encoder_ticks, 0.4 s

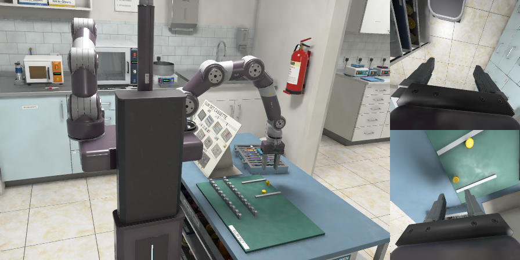R joints 99 41 27 85 0 25 -85, -8 -605 95, 0 -2 -100, 24 97 -2, 46. L joints -7 15 28 110 0 27 7, 386 148 199, 0 0 -100, 0 100 0, 94. Torso joints 829. Base. Camera -1125 253 776, 86 -36 -36, -36 -93 7
3178,2520,2356,3018,2050,2333,1076,46,1969,2217,2369,3299,2049,2356,2126,94,829,0,0,2048

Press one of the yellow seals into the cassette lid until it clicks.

3210,2552,2367,3004,2041,2311,975,46,1969,2217,2369,3299,2049,2355,2126,94,829,0,0,2048
